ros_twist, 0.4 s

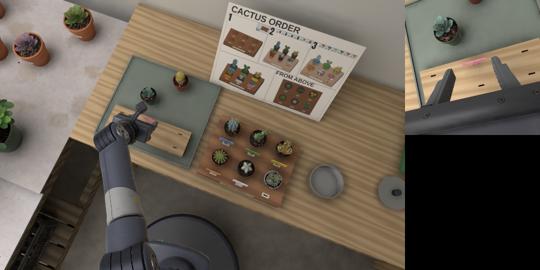R 539 195 112, 52 -8 -85, -16 -99 0, 62. Base. Camera 279 -50 1048, 26 6 -96, 21 -98 0

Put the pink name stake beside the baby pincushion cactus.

twist: {linear: {x: 0.027, y: -0.005, z: -0.040}, angular: {x: 0.00, y: 0.00, z: 0.00}}
gripper: {position: 0.062}
cmd_vel: {linear: {x: 0.000, y: 0.000}, angular: {z: 0.000}}
